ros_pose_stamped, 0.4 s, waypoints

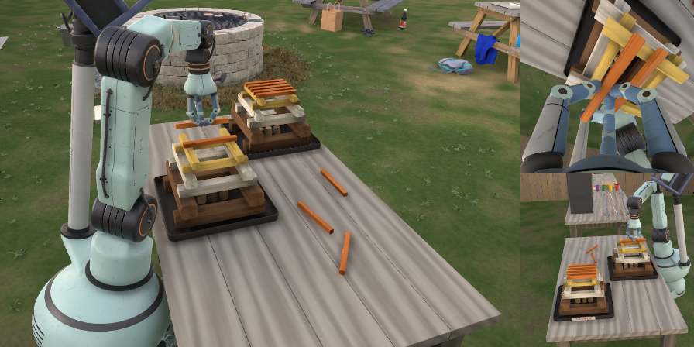R 286 189 252, -2 -5 -100, -26 -96 5, 10, tips 0 -18 146, 7 8 142, -6 8 142. Base. Camera -227 -841 763, 49 70 -52, 82 -57 2
pose: {position: {x: 0.2864, y: 0.1893, z: 0.2517}, orientation: {x: 0.991, y: -0.132, z: -0.005, w: 0.025}}
gripper: {position: 0.0098}
thumb: {thumb_x: 0.0000, thumb_y: -0.0181, thumb_z: 0.1463}
index: {index_x: 0.0067, index_y: 0.0080, index_z: 0.1424}
middle: {middle_x: -0.0063, middle_y: 0.0080, middle_z: 0.1425}
base: {forward: 0.0000, left: 0.0000, turn_left: 0.000}

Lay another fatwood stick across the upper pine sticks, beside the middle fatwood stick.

pose: {position: {x: 0.2865, y: 0.1897, z: 0.2516}, orientation: {x: 0.991, y: -0.132, z: -0.005, w: 0.026}}
gripper: {position: 0.0000}
thumb: {thumb_x: 0.0000, thumb_y: -0.0063, thumb_z: 0.1412}
index: {index_x: 0.0034, index_y: 0.0025, index_z: 0.1399}
middle: {middle_x: -0.0030, middle_y: 0.0015, middle_z: 0.1392}
base: {forward: -0.0002, left: -0.0284, turn_left: -0.001}
